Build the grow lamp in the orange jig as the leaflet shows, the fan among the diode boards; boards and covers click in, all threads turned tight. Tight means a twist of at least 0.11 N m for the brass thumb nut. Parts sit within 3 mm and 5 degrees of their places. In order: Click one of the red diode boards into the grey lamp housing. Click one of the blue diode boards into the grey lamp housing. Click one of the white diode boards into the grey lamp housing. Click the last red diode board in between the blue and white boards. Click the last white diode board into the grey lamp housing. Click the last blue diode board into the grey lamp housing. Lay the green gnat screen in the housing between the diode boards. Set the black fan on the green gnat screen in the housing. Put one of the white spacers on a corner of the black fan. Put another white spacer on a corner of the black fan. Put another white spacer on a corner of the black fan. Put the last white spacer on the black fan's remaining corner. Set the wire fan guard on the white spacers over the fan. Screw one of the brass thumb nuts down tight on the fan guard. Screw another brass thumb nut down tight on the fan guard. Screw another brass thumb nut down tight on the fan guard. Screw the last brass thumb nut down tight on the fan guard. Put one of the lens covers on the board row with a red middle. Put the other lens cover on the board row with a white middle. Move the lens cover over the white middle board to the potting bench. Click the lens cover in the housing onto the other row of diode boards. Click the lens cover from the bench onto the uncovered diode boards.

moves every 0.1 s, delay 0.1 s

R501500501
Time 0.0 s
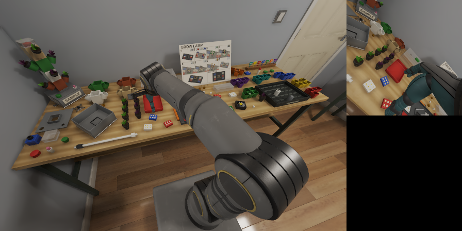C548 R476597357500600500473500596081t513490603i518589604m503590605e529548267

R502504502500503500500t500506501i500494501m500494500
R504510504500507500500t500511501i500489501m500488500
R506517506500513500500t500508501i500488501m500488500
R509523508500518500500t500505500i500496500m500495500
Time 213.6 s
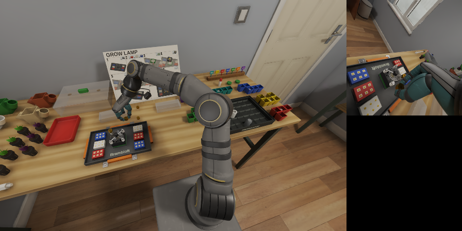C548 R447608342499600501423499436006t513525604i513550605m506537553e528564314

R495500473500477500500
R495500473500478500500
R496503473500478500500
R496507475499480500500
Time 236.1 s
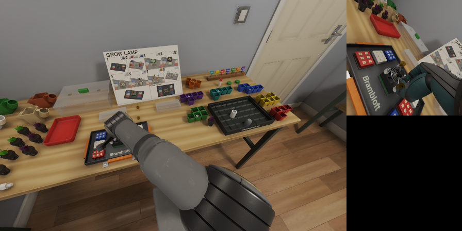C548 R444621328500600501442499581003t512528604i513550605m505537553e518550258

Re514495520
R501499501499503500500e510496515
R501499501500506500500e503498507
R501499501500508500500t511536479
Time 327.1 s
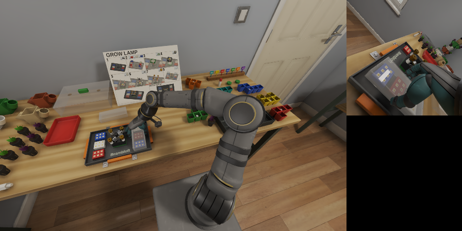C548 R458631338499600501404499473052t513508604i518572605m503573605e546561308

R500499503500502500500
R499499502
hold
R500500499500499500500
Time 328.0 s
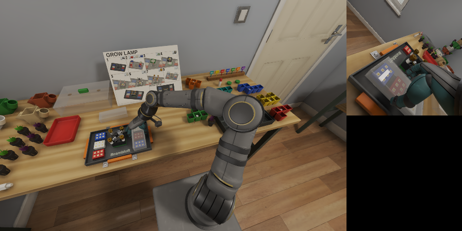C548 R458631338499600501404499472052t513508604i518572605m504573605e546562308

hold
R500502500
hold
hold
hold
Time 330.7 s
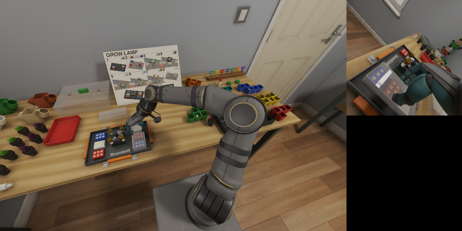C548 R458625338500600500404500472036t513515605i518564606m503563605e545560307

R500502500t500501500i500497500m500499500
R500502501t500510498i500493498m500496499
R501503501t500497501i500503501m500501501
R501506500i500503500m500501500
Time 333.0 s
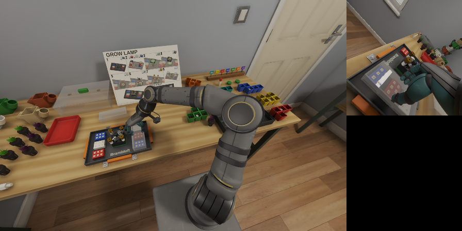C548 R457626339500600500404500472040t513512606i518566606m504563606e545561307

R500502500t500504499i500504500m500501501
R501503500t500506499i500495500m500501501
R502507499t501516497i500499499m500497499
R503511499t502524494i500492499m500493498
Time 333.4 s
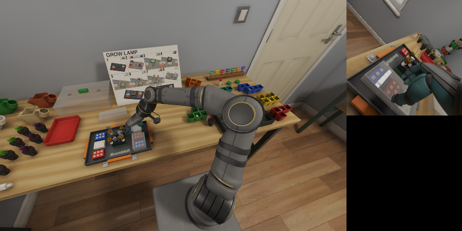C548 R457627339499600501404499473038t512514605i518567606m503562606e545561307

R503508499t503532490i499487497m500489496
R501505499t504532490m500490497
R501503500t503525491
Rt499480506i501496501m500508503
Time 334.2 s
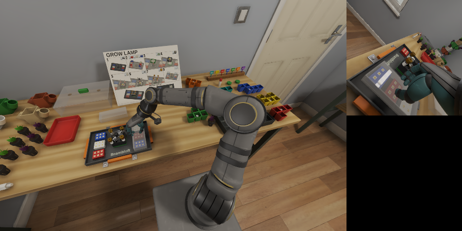C548 R458627338499600500404499473024t514525603i517565606m504558604e546561307

Rt499489501i501491499m500504501
Rt499489501m500504501
R502503500t499490502i501490499
R501503500i500489498
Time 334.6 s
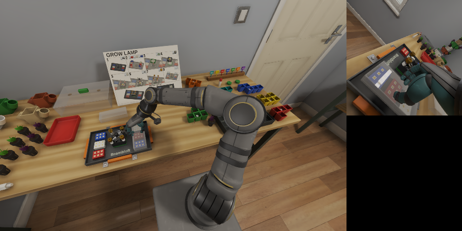C548 R457627338500600500404500473032t513519604i518565606m504560605e546560307

Rt499492501i500489498m500504501
Ri500489498
Ri500489498m500502501
Rt499495501
R503503501t499496501
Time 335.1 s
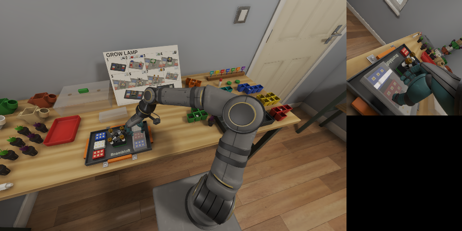C548 R457627338500600501404500473035t513515605i518562606m504561605e545560307

Rt499497501i500489497
Rt499498500i500488497
R502504501t499498500m499502501
Rt499499500
Ri500488497
Rt500501500
Rt500502500i500488497
hold
Rt500503500i500487497
Rt500504500m500503502
R502503501
Rt500505500
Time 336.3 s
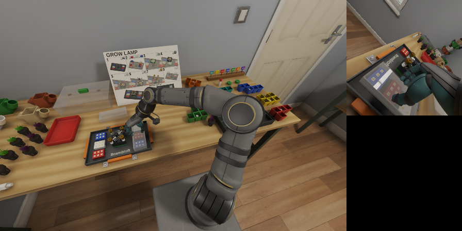C548 R457627338500600501404500473034t512514605i518562605m503561605e545560307

Rt500506500
Rt500505499i500504501
Ri500510502m500501501
Rt500504499i500510502
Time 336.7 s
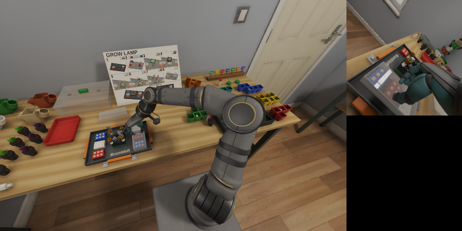C548 R457627338500600501404500473027t512518605i518552604m503562606e545560307

Rt500499500i500508502m500503501
R501501500t500491500i500510500m500509500
R501495501t500485500i500514500m500517500
R500483501500501500500t500477500i499520500m500525499
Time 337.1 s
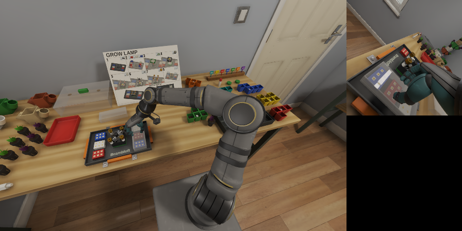C548 R457626338500600500404500473041t513514604i518566605m503568606e545560307

R498470502501503500500t500481500i500517500m500520498
R494459506501508500500t500488500i500510500m500508499
R488457512500513500500m500499500
R483469516499518500500
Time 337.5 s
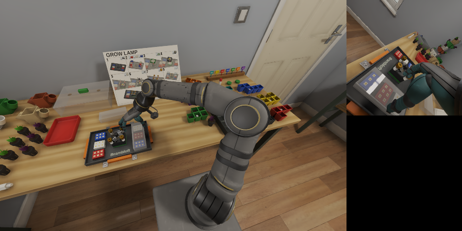C548 R455614340500600501402500481076t512496605i518583605m503585605e543557302

R480484518500521500500
R479495519500523500500
R479499519500523500500
R479500520500523500500
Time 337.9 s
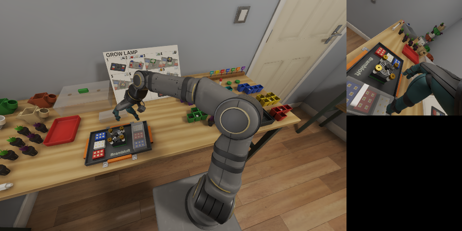C548 R447610347500600500400500509075t512496605i518583605m503583605e535554300

R479500520500523500500
R479499520501523501500
R479499519501523501500
R479500519501523501500
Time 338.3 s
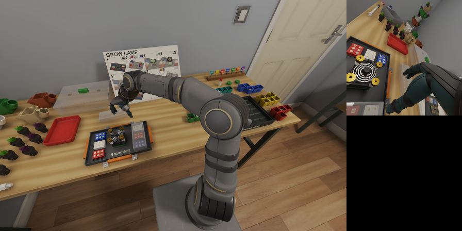C548 R439609354500600500407500537075t512496605i518583605m503583605e527554300

R479500519500523500500
R479500520500523500500
R479500520500523500500
R479500519501523500500
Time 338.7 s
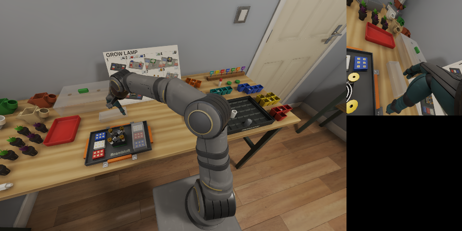C548 R432610361500600500422501562075t512496605i518583605m503583605e518557302

R479500519501523500500
R479500519501523500500
R479500519500523501500
R480501519500523501500
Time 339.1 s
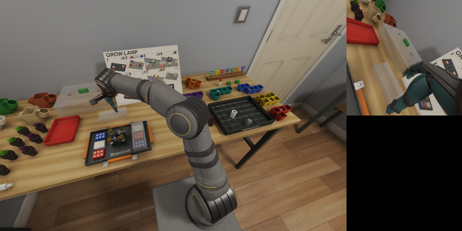C548 R424610368501600500443500582075t512496605i518583605m503583605e506563305

R481503519500522501500
R484508516501518500500
R488512511501514500500
R494509506
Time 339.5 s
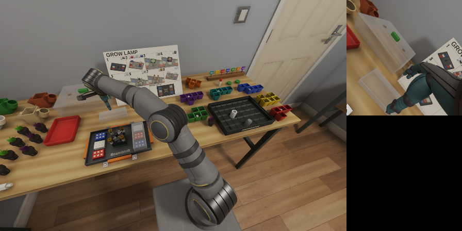C548 R417612373500600500464500593075t512496605i518583605m503583605e495572307

R498504503
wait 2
R501500500
hold
R501503500
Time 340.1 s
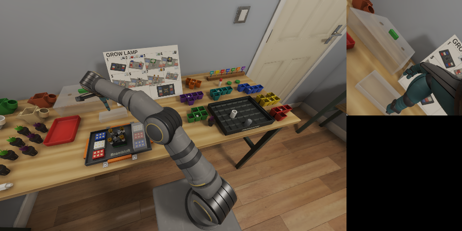C548 R416613374500600500467500594075t512496605i518583605m503583605e494573308

R500515500
R500528500
R500537500
R500538499
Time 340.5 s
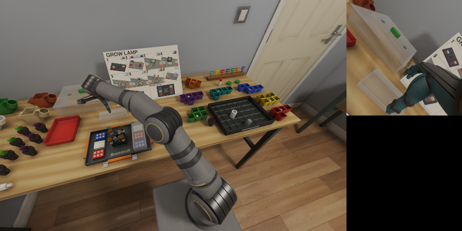C548 R416620374500600500467500594075t512496605i518583605m503583605e494573308

R500531499
R501521500
R501511500
R501504500
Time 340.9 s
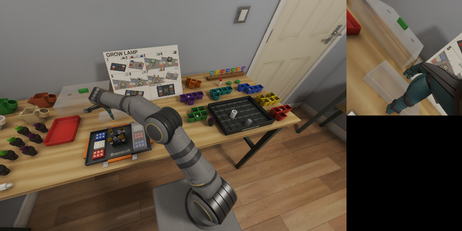C548 R416631374500600500467500594075t512496605i518583605m503583605e493574308

hold
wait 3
R501498500
hold
hold
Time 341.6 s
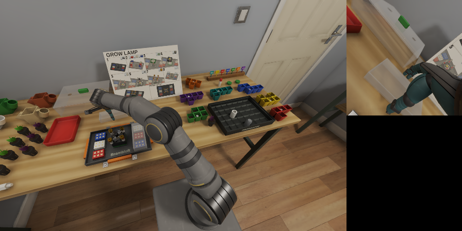C548 R416631374500600500467500594075t512496605i518583605m503583605e494574308

hold
R501500501499500500500t500503500i500497500m500496500
R501501501t500508500i500491500m500491500
Rt500511500i500488500m500488500
Rt500511500i500489500m500488500
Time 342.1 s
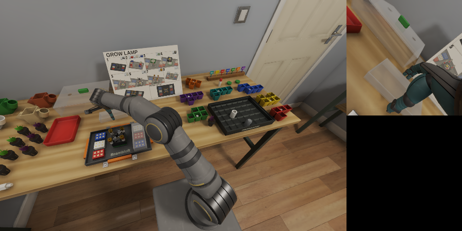C548 R416631374500600499467501594064t513500605i518577606m503577605e493575309

Rt500510500i500489500m500488500
Rt500501500i500499500m501500500
Rt500508500i500497500m500499500
Rt500516499i499494499m500498499
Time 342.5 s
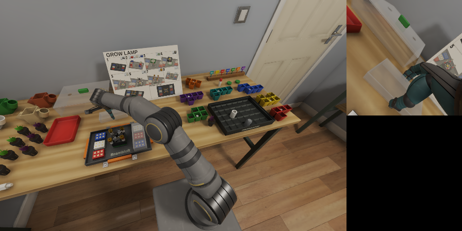C548 R416631374500600500467501594055t513503605i518571606m504571606e493575309

Rt501518499i499491499m500496499
R501497501t501518499i499489499m500493499
R501484501i500488499m500492499
R501469500
R501452498500499500500
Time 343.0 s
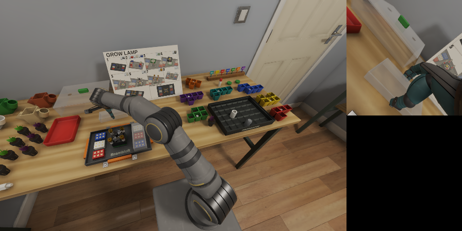C548 R416629374500600500467500594053t513506605i518571605m503571605e494574308

R501444496500496500500
R501446490500490500500
R500456483500484500500
R500473478500480500500
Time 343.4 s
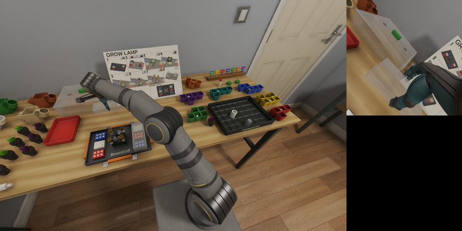C548 R416610372500600500460500591053t513505605i518571605m503571605e496571306

R500487476500478500500e522483498
R500496476500478500500
R500498476500478500500
R500499476499478500500
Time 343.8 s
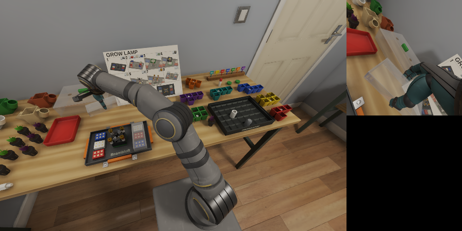C548 R416605363500600500436500577053t513505605i518571605m503571605e503565305

R500499476499478500500
R500500476499478500500
R500499476500478501500
R500499476500478501500
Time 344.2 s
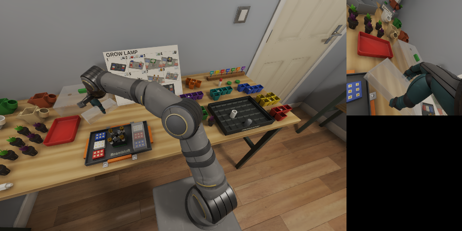C548 R415605354501600500417501556053t513505605i518571605m503571605e508562305

R500499476500478500500
R500499476500478500500
R500500477499478500500
R500499477499478500500
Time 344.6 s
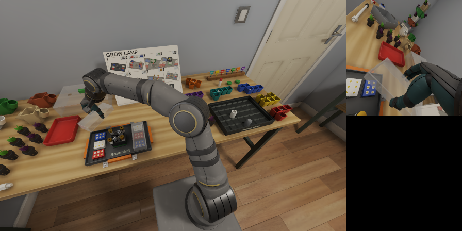C548 R415605345500600501405500531053t513505605i518571605m503571605e512561306

R500500476499478500500
R500499476500478500500
R500500476500478500500
R500503476500477500500
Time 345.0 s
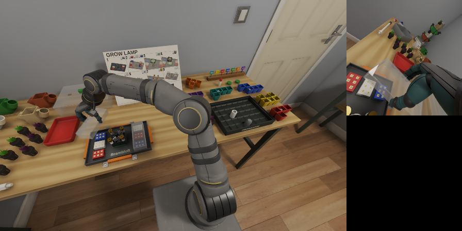C548 R414605336500600500400500503053t513505605i518571605m503571605e513562309

R500509477499478500500
R500525481499482500500
R500540485500486500500
R500544491500492500500e501512514
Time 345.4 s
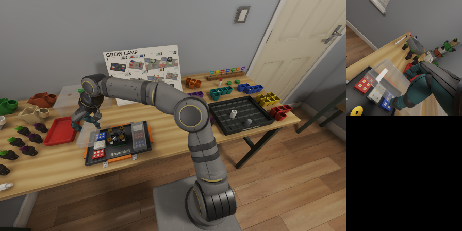C548 R414611328500600500403500477053t513505605i518571605m503571605e513566313

R501536496500496500500
R501521499
hold
hold
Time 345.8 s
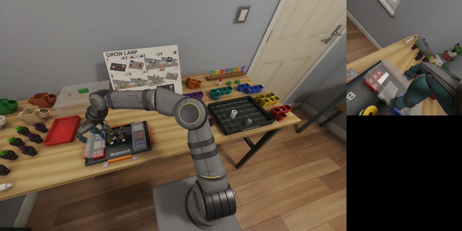C548 R414623326500600500404500472053t513505605i518571605m503571605e514568316

hold
R501503501t501521498i500487499m500492499
R502508500501500501500t501528495i500483498m500490498
R502512500t501529495i499482498
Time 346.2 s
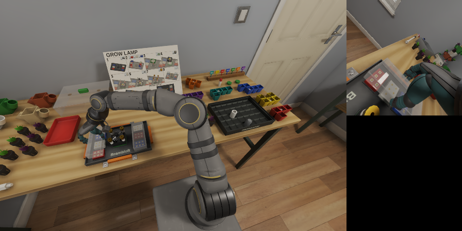C548 R414624326500600500404500472053t513506605i518571605m503571605e514569316

R501512500t502530495m500489498
R501510501t502529495i499481498
R501508500
R501506500
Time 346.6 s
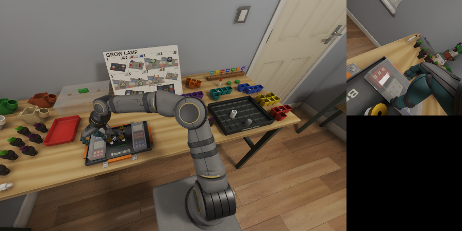C548 R414628326499600501404500472052t512506605i517571605m503571605e514569316

R500504501
R499502501500499500500
hold
R500500500500501500500
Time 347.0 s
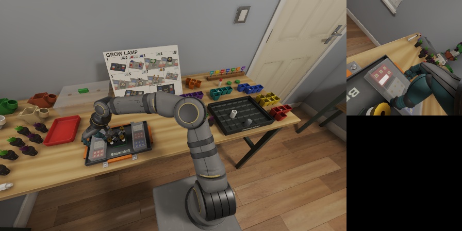C548 R414630326500600501404500471052t513506605i518571606m503571605e513570317

R501500499500502500500
R502500499500501500500
R503500500500498500500
R503500501
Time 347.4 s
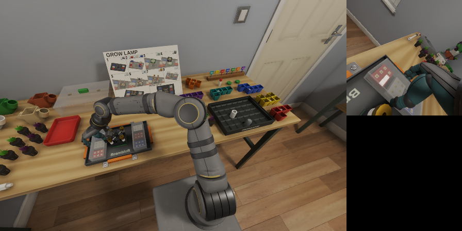C548 R414630326500600501404500472052t512506605i518571606m503571605e514569317

R502499502500500500500
R500499503500502500500
R499499502
hold
